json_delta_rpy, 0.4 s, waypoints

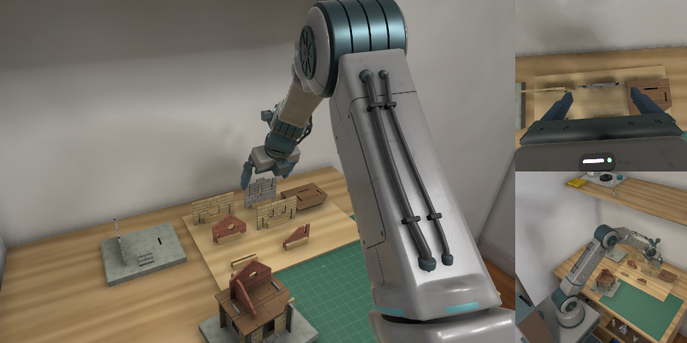R 714 -156 110, 45 2 -89, 3 -100 0, 109. Base. Camera 23 202 592, 77 -38 -51, -43 -90 1

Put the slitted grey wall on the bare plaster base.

{"arm": {"position": {"x": 26.6, "y": 1.3, "z": -53.1}, "rotation": {"roll": 0.0, "pitch": 0.0, "yaw": -0.1}}}
